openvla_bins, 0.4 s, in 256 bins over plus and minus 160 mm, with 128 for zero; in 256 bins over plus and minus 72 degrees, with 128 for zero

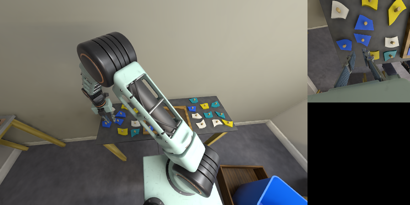R -299 119 729, 1 63 77, 98 -17 13, 28. Base. Camera 741, 0 -62 -78

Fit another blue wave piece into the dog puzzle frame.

83 133 143 129 128 128 52 128 128 128
